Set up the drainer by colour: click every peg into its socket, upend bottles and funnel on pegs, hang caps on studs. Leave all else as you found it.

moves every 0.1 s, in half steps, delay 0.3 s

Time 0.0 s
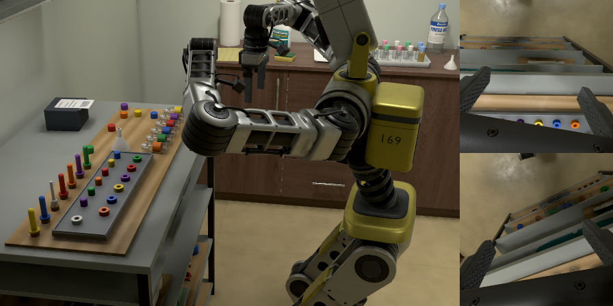C526 R519634611500600500466500406110e555590673 L485640547500600500466500406110e491600477

hold
B500500502
B500500508
B500500516
B500500524
B500500531
L500500498 B500500539
B500500546
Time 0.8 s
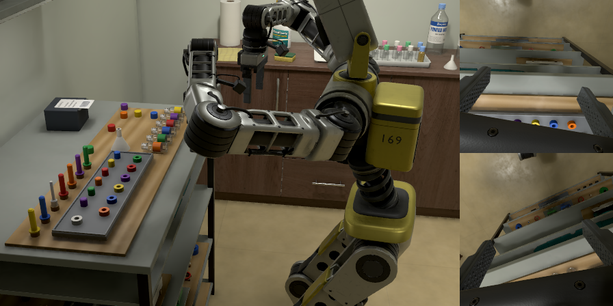C526 R518634610500600500468500405110e553590672 L485640545500600500468500405110e493600474

R499500498 B500500553
B500500559
B500500564
B500500569
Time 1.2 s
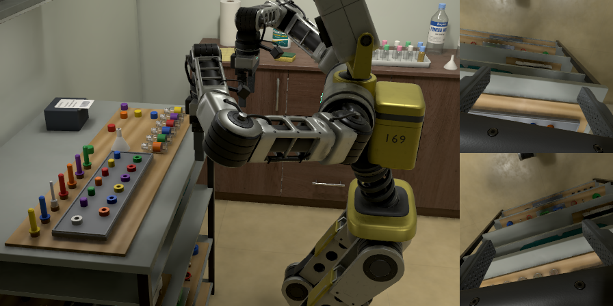C526 R512634602500600500479500402110e540590668 L488640533500600500480500402110e503601464

L500500498 B500500573
B500500577
B500500580
B500500582
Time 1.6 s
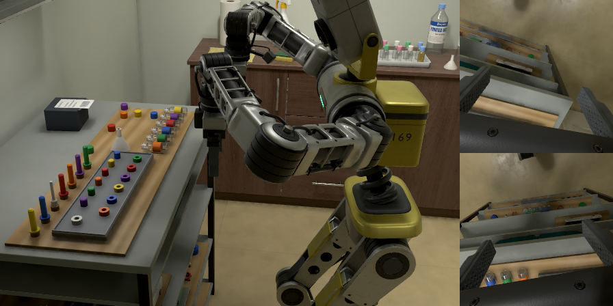C526 R505634587500600500498500400110e520590657 L494640515500600500498500400110e522601450

B500500583
B500500584
B500500584
B500500583
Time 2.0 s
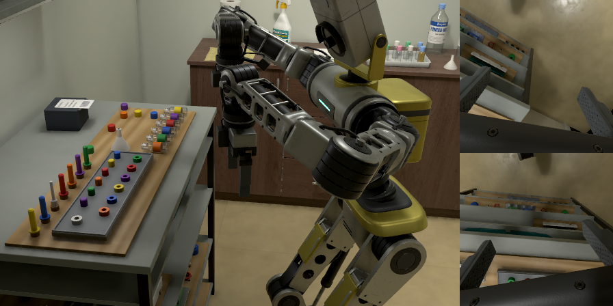C526 R501634569500600500519500402110e498590638 L505640497500600500519501402110e550601438

B500500581
B500500578
B500500575
B500500571
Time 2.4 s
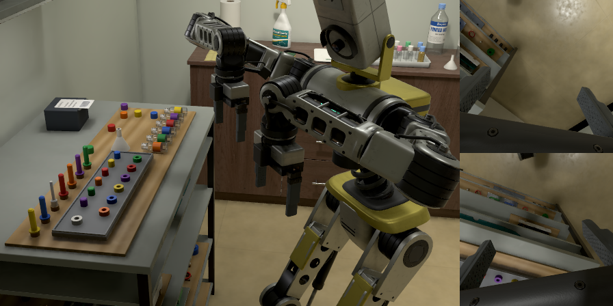C526 R501634545500600500546500411110e481590614 L526640477499600500546501411110e581601433

B500500567
B500500562
B500500556
B500500549
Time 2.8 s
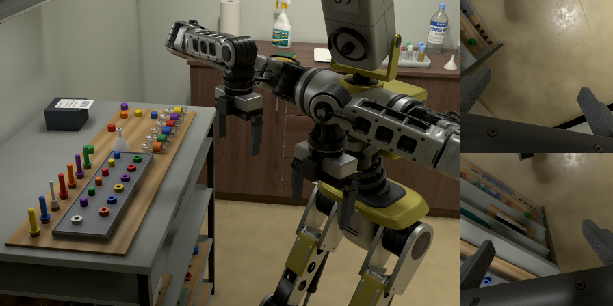C526 R506634529500600500563500422110e471590589 L543640466499600500563501422110e609601435

L498500501 B500500542
B500500535
B500500528
R500500502 B500500520
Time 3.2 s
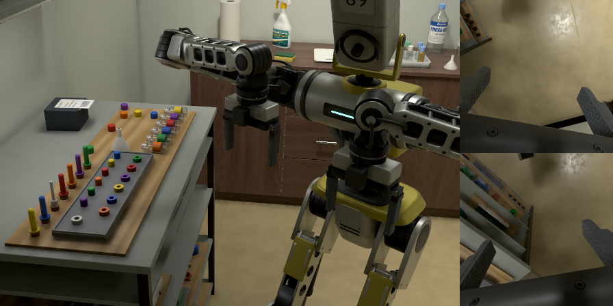C526 R512634515500600500576500435110e468590569 L560640460499600500576501435110e630601441

B500500512
L498500500
hold
hold
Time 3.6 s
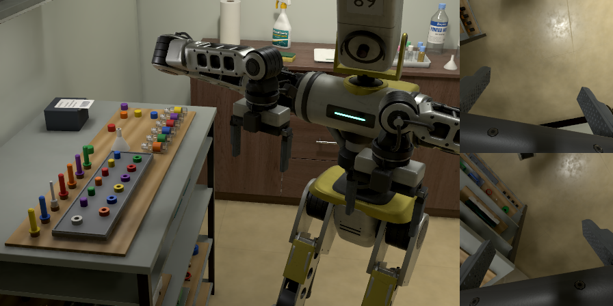C526 R517634507500600500582500443110e467590558 L571640458499600500582501443110e640601445

hold
R498500500500502500500
R481504501500516502500
R460508502497532503492
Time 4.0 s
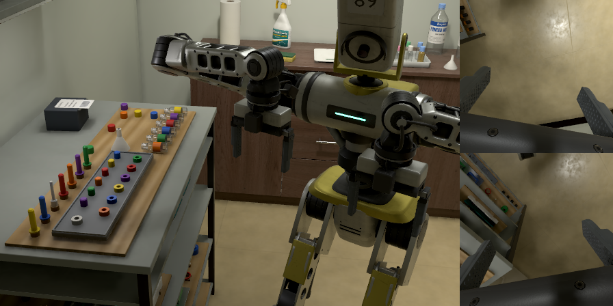C526 R518634507500600500582500443110e467590558 L571640458500600500583500444110e641601446

R435512506493554502500
R414514507491572502494
R401516508491584504500e482516570
R399518508491586504493
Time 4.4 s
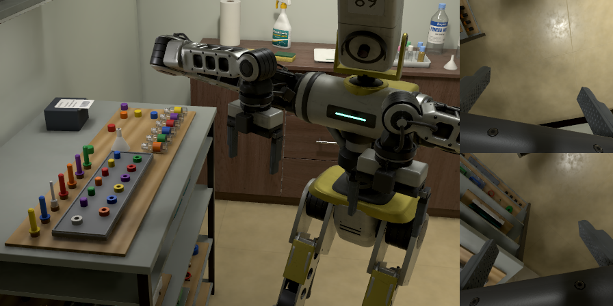C526 R513635507499600499575500434101e466591560 L571640458499600500583500444110e641601446

R399518508489586503500
R397518509487586501494
R397516509485586500500
R397516507485586500494
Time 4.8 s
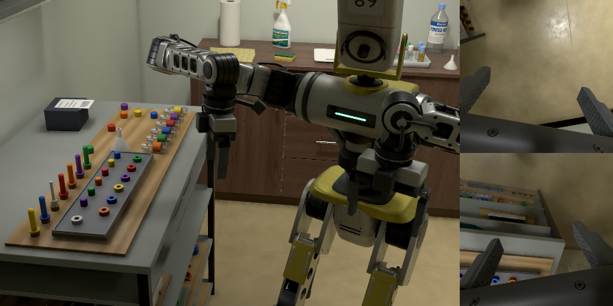C526 R493638509495600494526495404088e462595575 L571640458499600500583500444110e641601446

R397518507485586500500e498518539
R397518509484586500493e501512535
R397516509482584499500
R397516509482584499494
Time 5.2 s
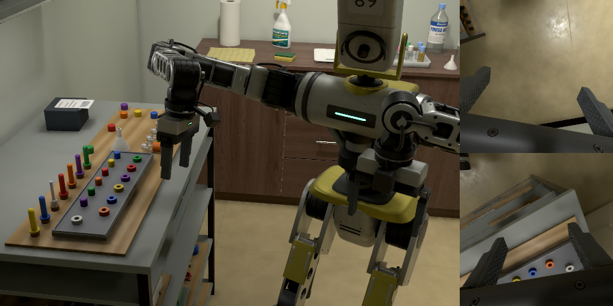C526 R468643511488599489455485412076e460601585 L571640458499600500583500444110e641601446

R397518507480584499500
R397518507478584499494
R397518509478584499500
R397516509476584498493
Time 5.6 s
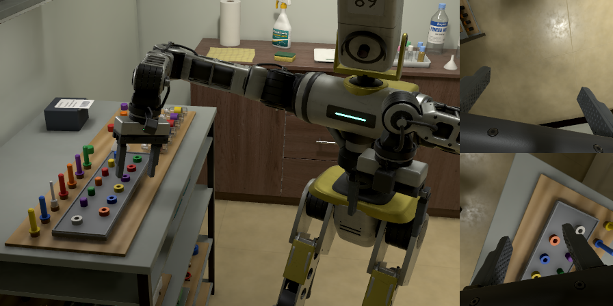C526 R446646513481597485412477458063e460604591 L571640458499600500583500444110e641601446

R397516509476584498500
R397516509474582498494e498498485
R397516507472582497500
R399514508472580497495
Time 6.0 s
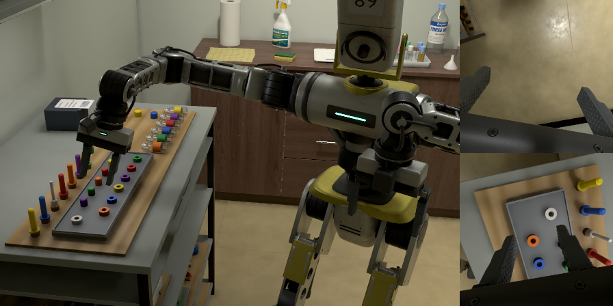C526 R426650514474595483404476514050e460608592 L571640458499600500583500444110e641601446

R412514507474570498500
R425512504477560500500
R446508501482544499500
R465504499487528501500
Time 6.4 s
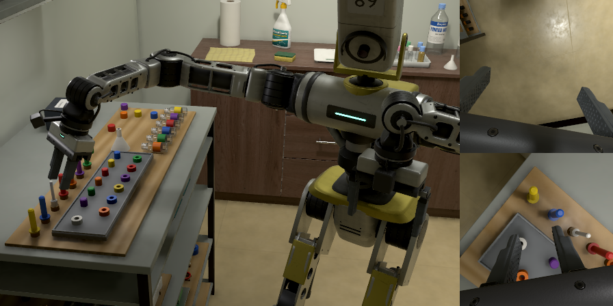C526 R401654517466593483435490576039e459608588 L571640458499600500583500444110e641601446

R484500500
R496500499
R500500498500500500500
hold
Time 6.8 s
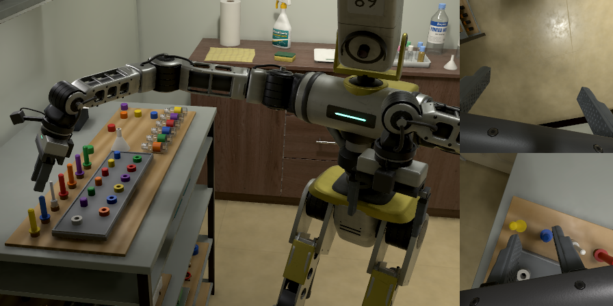C526 R391656518462591483459500591039e459609582 L571640458499600500583500444110e641601446

hold
R499512506500500500492
R499528512500500500488
R499548514
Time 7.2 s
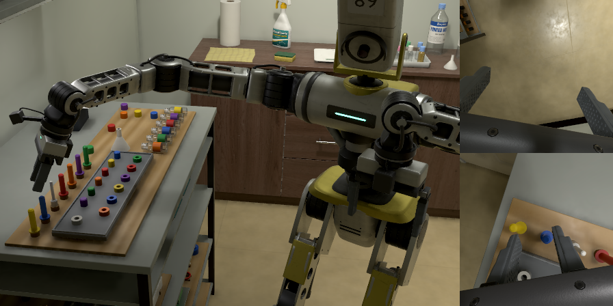C526 R391656517461591483460500592039e459609582 L571640458500600500583500444110e641601446

R498560510
R499560506
R500550502
R500536500
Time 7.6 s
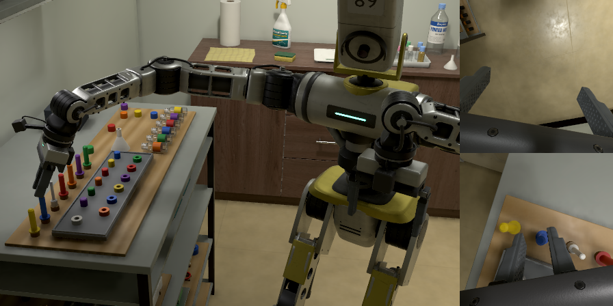C526 R390663520461591483461500592027e458611584 L571640458499600500583500444110e641601446

R500526500
hold
R500504500
hold
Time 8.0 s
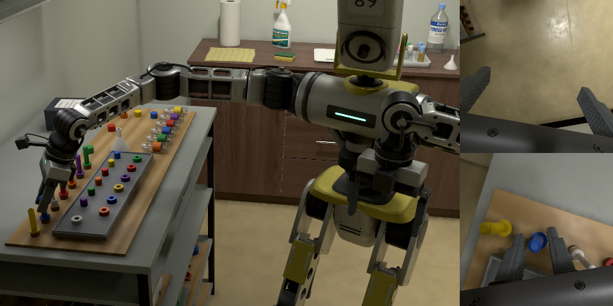C526 R390672520461591483461500592027e458615584 L571640458499600500583500444110e641601446

hold
R500500500500500500472
hold
hold
hold
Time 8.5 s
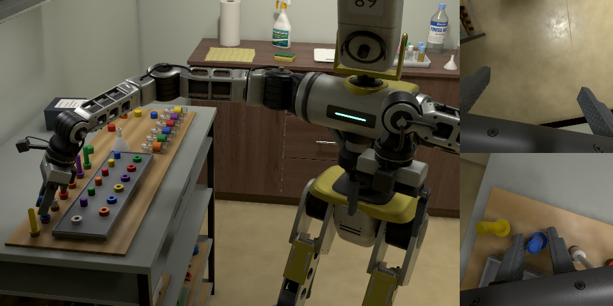C526 R390674520461591483461500592025e458616584 L571640458500600500583500444110e641601446

R500490500
R500472500
R506454501
R515442506
R535450515
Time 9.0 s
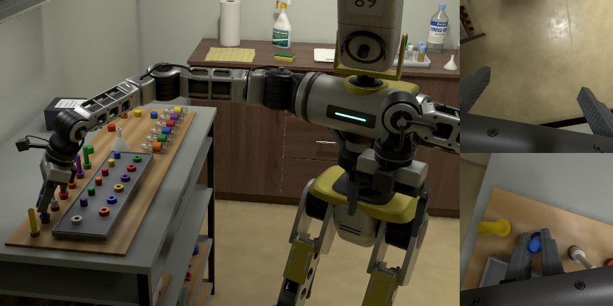C526 R390673520461591483461500592012e458615584 L571640458500600500583500444110e641601446

R561470528
R580488536500502498500
R589496541
R591498541500502498500
